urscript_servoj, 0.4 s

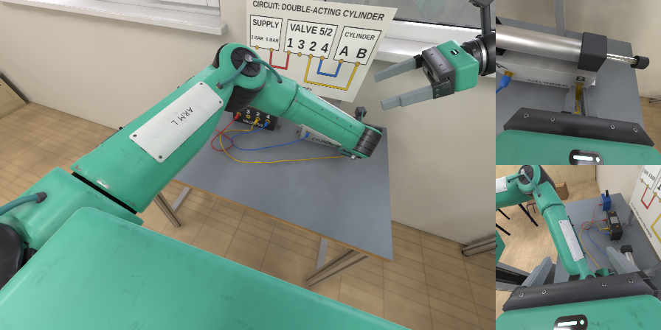R joints 65 36 -33 97 -71 89 -33, 589 -128 344, -5 82 -56, 100 4 -4, 110. L joints 96 -9 -122 71 -125 57 99, 721 -150 56, 71 -4 -70, -6 -100 -1, 11. Torso joints 586. Base. Camera 126 23 571, 59 20 -78, 33 -95 0
servoj([1.1349, 0.6211, -0.5697, 1.6928, -1.2415, 1.5598, -0.5742]) # right
rq_move(0) # right
servoj([1.6738, -0.1641, -2.1316, 1.2350, -2.1814, 0.9971, 1.7270]) # left
rq_move(229) # left
set_torso([0.586])
set_base([0.000, 0.000, 0.0000])

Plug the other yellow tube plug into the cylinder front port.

servoj([1.1362, 0.6194, -0.5704, 1.6869, -1.2411, 1.5615, -0.5767]) # right
servoj([1.6381, -0.1497, -2.0903, 1.2055, -2.2265, 1.0060, 1.6938]) # left
rq_move(255) # left
set_base([0.000, 0.000, -0.0001])
